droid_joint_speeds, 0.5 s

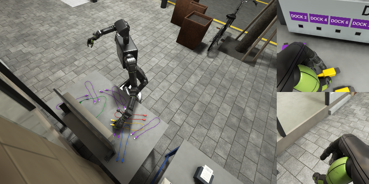R joints 104 112 -114 123 60 -36 78, 395 -449 184, 40 46 -79, 75 -67 -1, 18, tips 15 23 125, 15 69 125, 6 44 74, -10 40 66, -21 39 60. L joints -1 31 56 74 51 -60 8, 362 665 14, 51 -32 -80, -52 -85 1, 5, tips 16 -32 123, 16 -62 124, 7 -43 73, -10 -40 65, -21 -39 59. Torso joints 459. Base. Camera 378 1156 1310, -26 -51 -82, -93 35 8

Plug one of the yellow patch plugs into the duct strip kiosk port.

[0.00, 0.00, 0.00, 0.00, 0.00, 0.00, 0.00, 0.81, 0.000, 0.000, 0.000, 0.000, 0.000, 0.000, 0.000, 0.000, 0.000, 0.000, 0.000, 0.000, 0.000, 0.000, 0.000, 0.00, 0.00, 0.00, -0.01, 0.00, 0.00, -0.01, 0.84, -0.003, 0.025, 0.008, -0.004, -0.023, 0.007, 0.000, 0.000, 0.005, 0.000, 0.000, 0.005, 0.000, 0.000, 0.004, 0.000, 0.000, 0.000, 0.000]
